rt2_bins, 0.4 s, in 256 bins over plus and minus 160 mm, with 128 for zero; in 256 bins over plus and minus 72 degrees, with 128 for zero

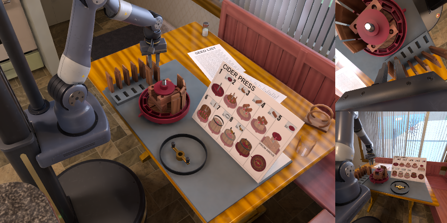R 470 121 949, 0 0 -100, -97 25 0, 22. Base. Camera -15 -916 1862, 32 60 -73, 88 -48 0

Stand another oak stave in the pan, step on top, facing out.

0 127 174 107 128 128 160 205 128 128 128
